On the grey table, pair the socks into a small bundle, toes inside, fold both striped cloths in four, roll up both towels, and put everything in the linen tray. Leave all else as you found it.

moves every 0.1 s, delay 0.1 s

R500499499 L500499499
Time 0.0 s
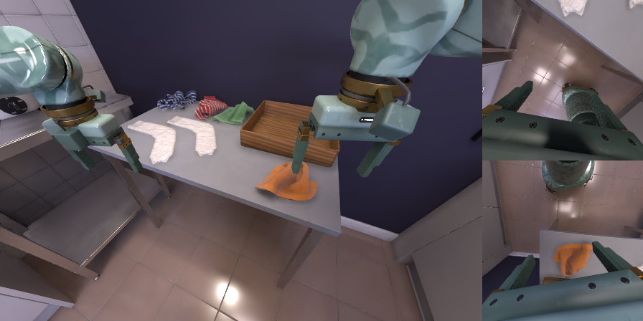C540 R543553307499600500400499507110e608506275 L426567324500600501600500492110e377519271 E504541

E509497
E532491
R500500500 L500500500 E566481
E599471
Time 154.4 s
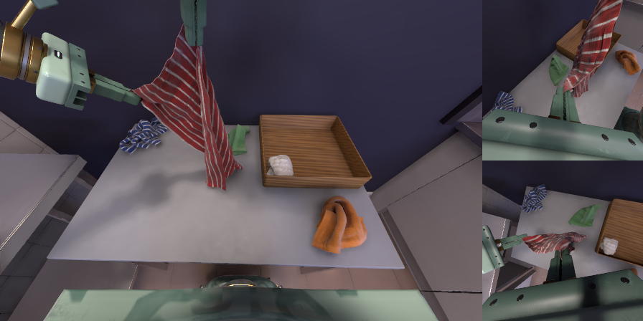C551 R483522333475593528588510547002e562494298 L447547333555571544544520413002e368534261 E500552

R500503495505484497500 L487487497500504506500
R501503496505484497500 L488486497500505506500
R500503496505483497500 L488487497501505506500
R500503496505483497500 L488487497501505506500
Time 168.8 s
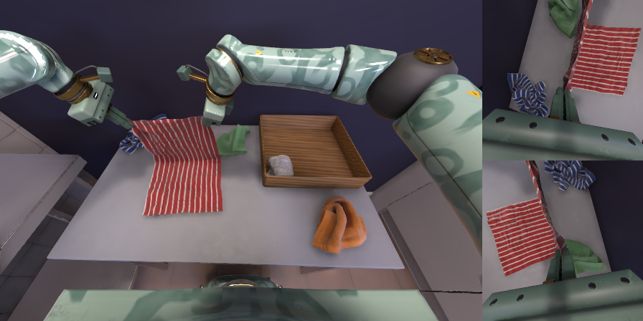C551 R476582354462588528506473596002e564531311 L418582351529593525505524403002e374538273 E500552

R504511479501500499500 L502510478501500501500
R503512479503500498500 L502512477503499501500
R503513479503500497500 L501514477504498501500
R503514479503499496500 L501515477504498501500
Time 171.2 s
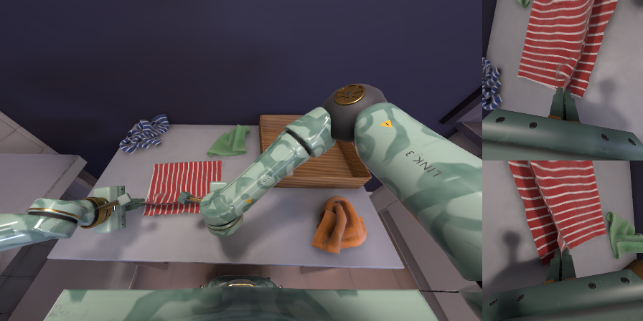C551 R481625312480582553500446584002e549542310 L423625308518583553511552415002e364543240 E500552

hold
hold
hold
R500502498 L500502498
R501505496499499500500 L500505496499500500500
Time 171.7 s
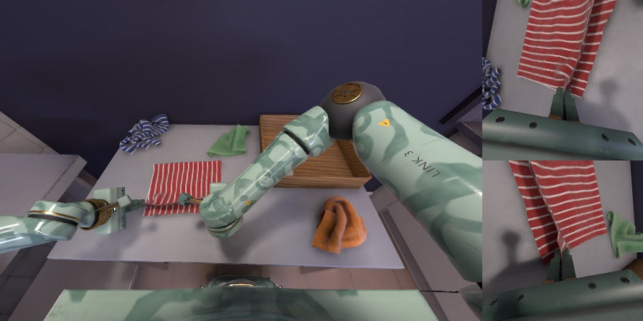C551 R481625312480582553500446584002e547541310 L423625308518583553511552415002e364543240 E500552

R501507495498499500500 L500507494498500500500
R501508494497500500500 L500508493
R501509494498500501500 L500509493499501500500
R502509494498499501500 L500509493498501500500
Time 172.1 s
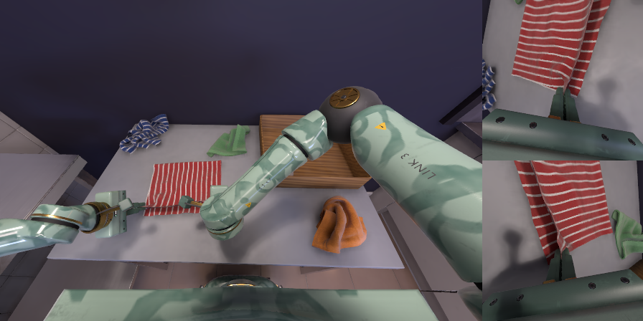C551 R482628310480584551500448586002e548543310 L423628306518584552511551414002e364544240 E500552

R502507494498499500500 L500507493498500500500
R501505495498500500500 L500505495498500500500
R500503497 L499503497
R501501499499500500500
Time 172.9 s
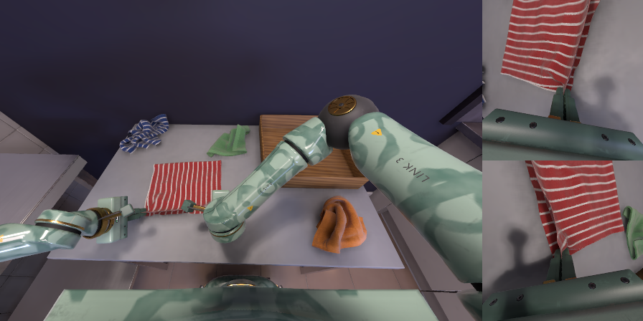C551 R482632308479586547500452588002e549546310 L422631303519585549510548413002e364544240 E500552

R500499499500500500513 L500498499500500500513
R500498499
R500497497 L500497498
R501495495498500500500 L499496495498500500500
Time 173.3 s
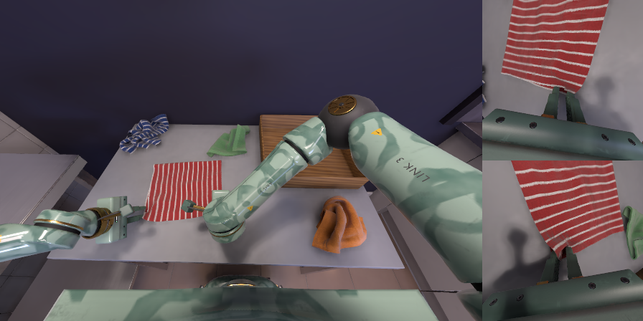C551 R482631308479586547500452588015e549546310 L422631303519585549511548413015e364544240 E500552

R501494491496499500500 L499494492495500500500
R503493488495499500500 L499492488494501500500
R504491485495499501500 L497491486494501500500
R505489487495500501500 L495489488494501500500
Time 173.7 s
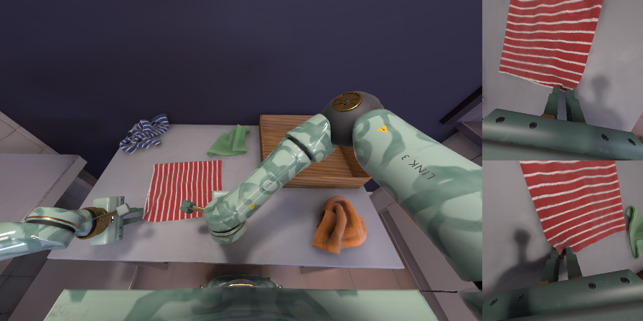C551 R483629304479588543499456590015e550545310 L422629300519588544510543410015e364542237 E500552

R506488490494499500504 L495488492493500499504
R508486495494496499500 L494486498493497499500
R510484498495494499504 L492484503492495498507
R513480500496492499500 L491480508492494498500
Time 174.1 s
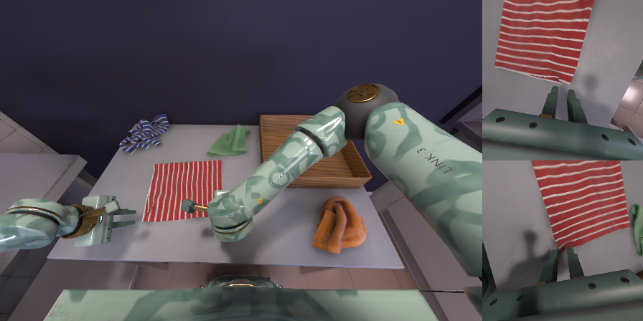C551 R485624300477591535497463593019e555541311 L419624297519591536511534407019e364539233 E500552

R517477500495492498504 L489477512492493498503
R519475500495492498500 L489475515492493498500
R520475500495492498504 L489475516492493498505
R520475501495492498500 L490476516492494498500
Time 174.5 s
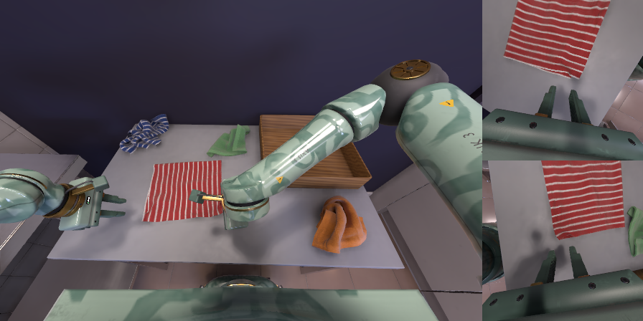C551 R492615300476593526485470594027e566533311 L415614301519595526521522405027e363537233 E500552

R519477501495493498504e527477494 L490477515492494498503
R516480500495493498500 L491480513492493498500
R513484500496493498500 L493484511492493498500
R507490500497495499500 L496491506
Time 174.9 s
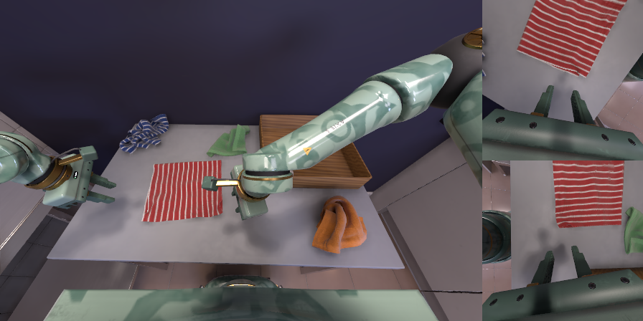C551 R500605300476596517474477594035e577524308 L410605308520597517531510405035e363538237 E500552

L499496502
R500499499 L500499499500500500500
R500500499
hold
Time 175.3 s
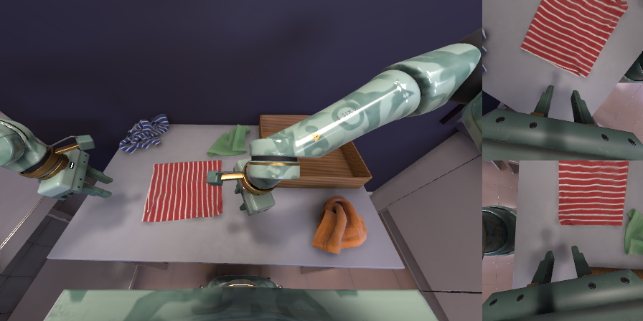C551 R502602300476596513469480593035e580522307 L410602309520597514534506406035e364538239 E500552

L500500500
R501500500
R501501500
hold
R500500500
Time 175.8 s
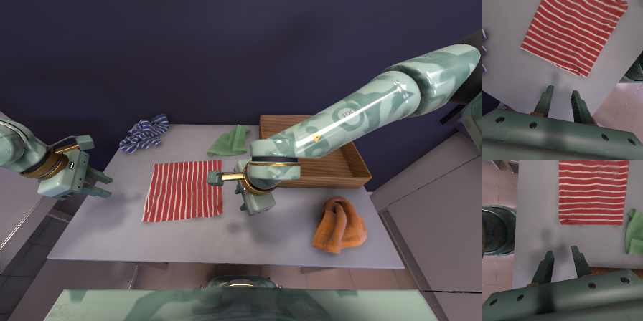C551 R502603300476596513470480593035e581522307 L409602309520597514534506406035e364538239 E500552

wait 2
R496500500499507500500 L505500505499507500500
R491501500498514500500 L509501510499514501500
R487502500498517500500 L512502515499517501500
R486502500498517500500 L513502516499517501500e504505528
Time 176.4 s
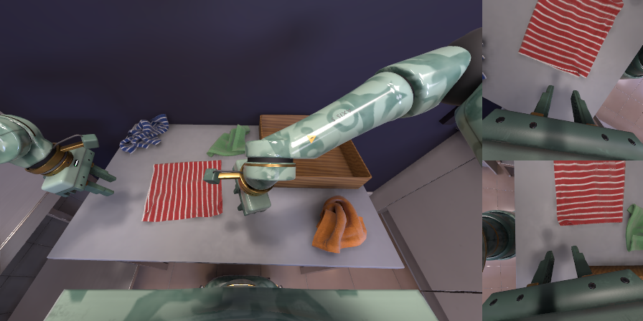C551 R500603301477596514479481596035e578523308 L411602311521597511524505403035e364540243 E500552

R486501500498517500500 L514502517500517502500
R485502500498517500500 L515501518500517502500
R484503500497517500500 L516502519499517501500
R483502500497516500500 L516502520499517501500
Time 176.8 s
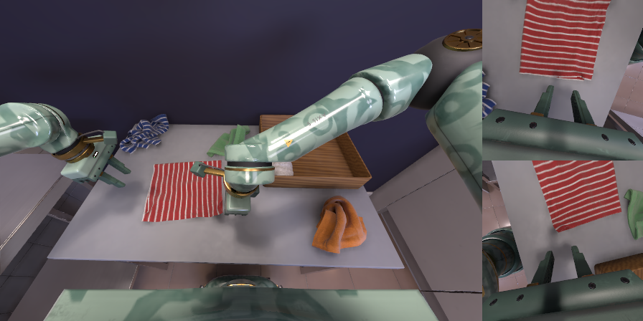C551 R494604301481597516504484599035e570526310 L417604319520598504499505400035e367543256 E500552

R483502500498516500500 L517502520499517501500
R483502499498517500500 L517502520499517501500
R482502500498517500500 L517503520500517502500
R482503500498517500500 L517503519500517502500
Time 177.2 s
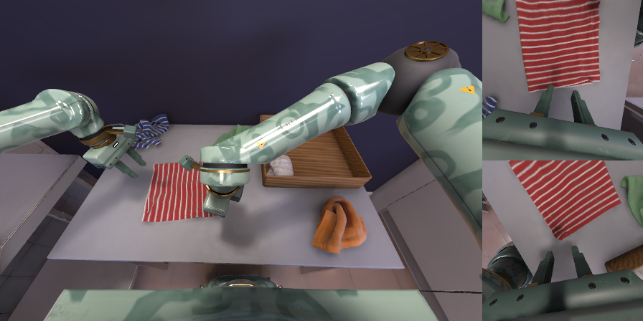C551 R487605301485598516528488595035e561529311 L424605327519598497474502404035e372545270 E500552

R482503500498517500500 L516503518500517501500
R482503500498517500500 L516503517499517501500
R482504500498516501500 L515504516499517501500
R483505500498516501500 L514504514500517501500
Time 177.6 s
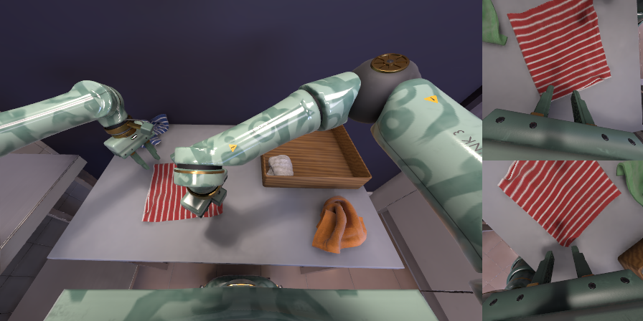C551 R479607301490598516551492586035e552533310 L431606335516598492450500413035e380548281 E500552

R483506500499517501500 L514505513501518501500
R482506501499518501503 L514507512501518501503
R481508504499518501500 L514509512500518500500
R480511506500518501500 L515511512500517500500
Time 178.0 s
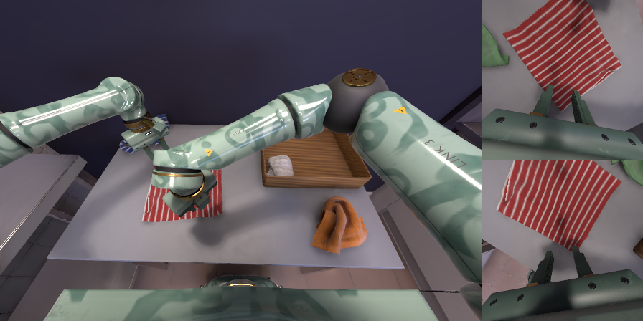C551 R471609301492599515571495570038e544537309 L437609341512599488429500429038e388550290 E500552

R479513507500517502500 L515513512501518500500
R479514507500517502500 L514514512501518500500
R480514508500518502500 L514515511501518500500
R481515508500518501500 L513515510501518500500
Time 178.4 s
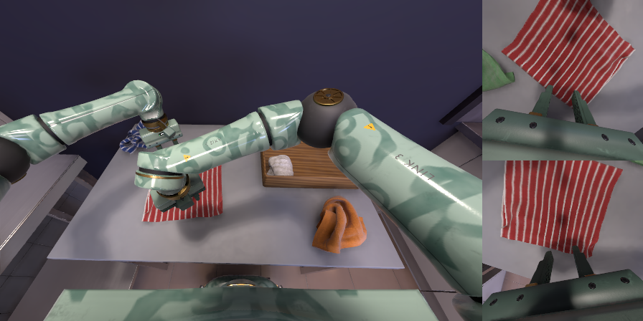C551 R462615304495599516587497550038e535543306 L443614346508599485413500450038e397555296 E500552

R484516508500518502500 L511515508501518500500
R486516506500518502503 L509516506501518500503
R490515505500517502500 L507515505501517500500
R493514503500516502500e494523492 L504515503501516500500
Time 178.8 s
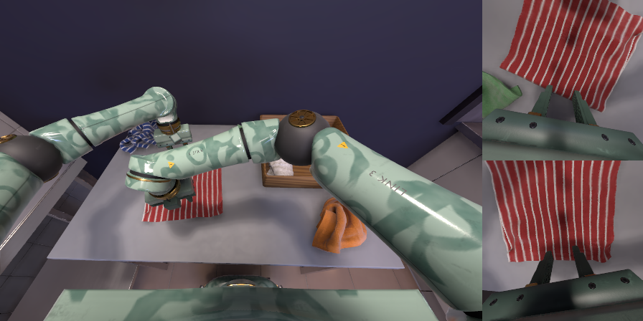C551 R456622308497599516597499524038e527550302 L448621350504599484403500475041e405559299 E500552

R497514502500510501500e499526493 L502514501501511500500
R499515500e500522494 L501515499
R500515500e500517495 L500514499
R500515500e501516494 L500514499
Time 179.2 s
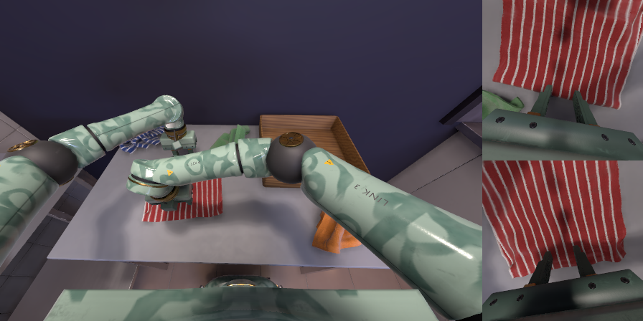C551 R454628309499599516600500509041e525559299 L449628351501599485400500491041e408563300 E500552

R500513499e501514495 L500513499
R500511499e500512495 L500510499
R500506499 L500506499
hold
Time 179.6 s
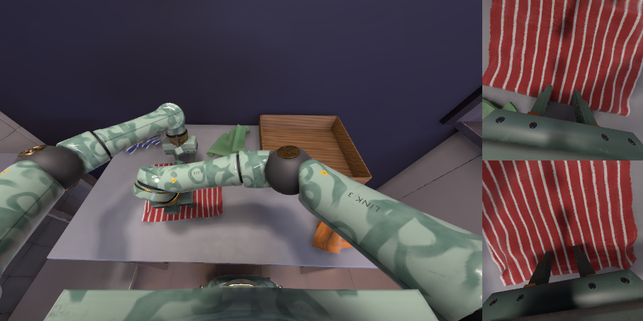C551 R454634309498599516600500510040e525565296 L449633351501599485400500491041e409566299 E500552

R500503500500500500497
hold
hold
hold
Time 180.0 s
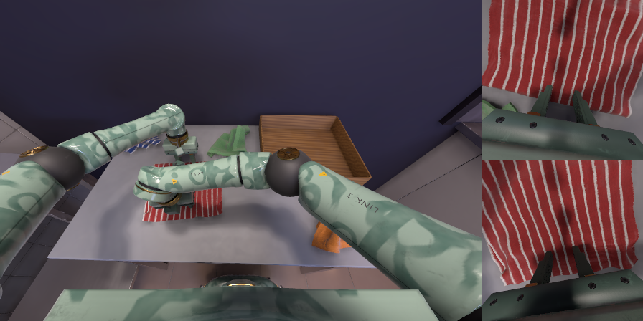C551 R454634309498599516600500510038e525565297 L449633351502599485400500491041e409566300 E500552

hold
R501502500500500500496 L500501500500500500493
hold
hold
hold
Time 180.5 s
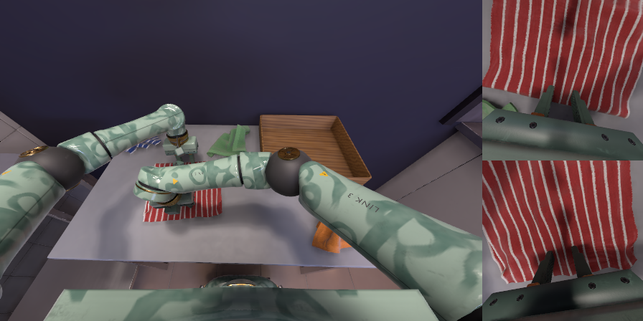C551 R454634309498599516600501510034e526565297 L450633351502599485400500491034e409566300 E500552

R501502500500501499494 L500501499500500500495
hold
R500502500500500500500
hold
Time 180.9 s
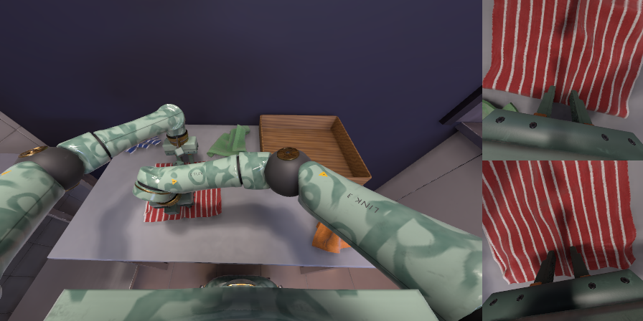C551 R454634309498599516600500509028e525565296 L450633351502599486400501491029e409566299 E500552

R501502500500500500494 L499501500499499501493
hold
L500501500500500500500
hold
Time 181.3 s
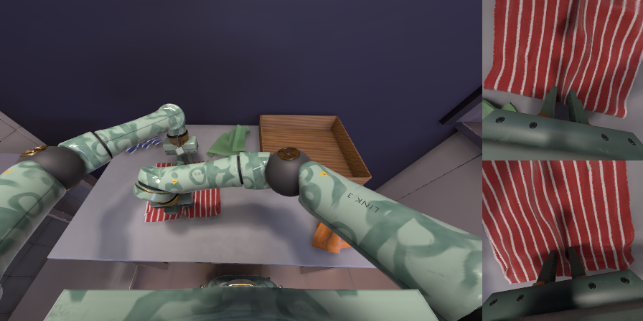C551 R454634309498599516600501509022e526565297 L450633351501599485400500491022e410566300 E500552

R500502500500500500494 L499501499500500500495
hold
R501502500
hold
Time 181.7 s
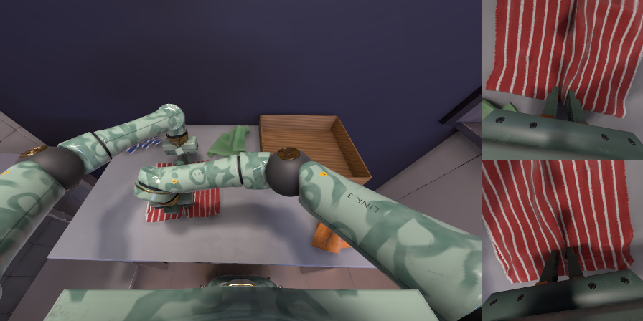C551 R454634309498599516600501509017e526565297 L449633351502599485400500491017e409566299 E500552

R501502500500500499494 L500501500500500500494
hold
hold
hold
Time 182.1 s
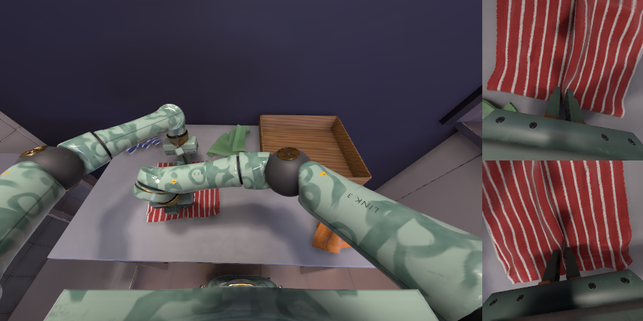C551 R454634309498599516600500509011e525565297 L450633351502599485400500491011e409566300 E500552

R501502500500500500496 L500500499499500500497
L500500499500500500497
L500501500500499500497
hold
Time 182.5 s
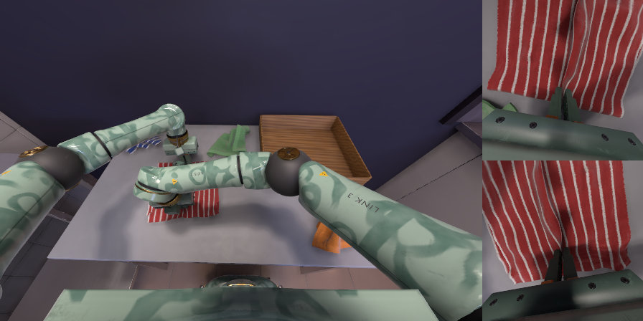C551 R454634309498599516600500509005e526565297 L450633351502599485400500491002e409566299 E500552

L499500500500500500506
hold
R500502500499500500495 L500500500500500500495
hold
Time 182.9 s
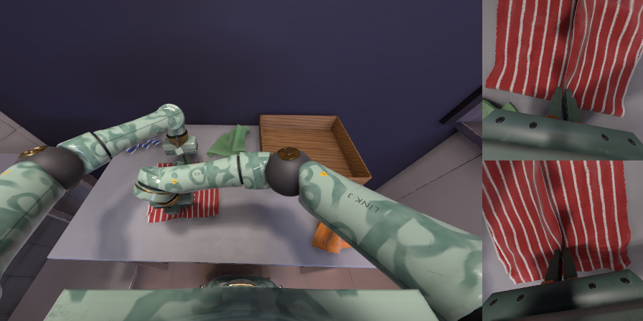C551 R454634309498599516600500509005e526565297 L449633351502599485400500491006e409566299 E500552

hold
hold
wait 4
R501494499 L500492499
R501485499 L500484499
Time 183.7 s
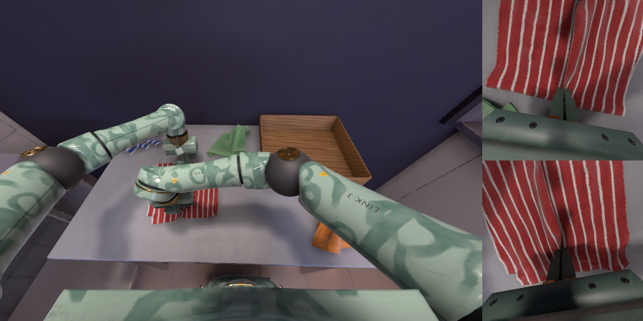C551 R454634309498599515600500509002e526565296 L450633351502599485400500491002e409566299 E500552

R502476499 L501476499
R502472499 L502472499
R502469499 L502469499e495480504
R502467498 L501467499
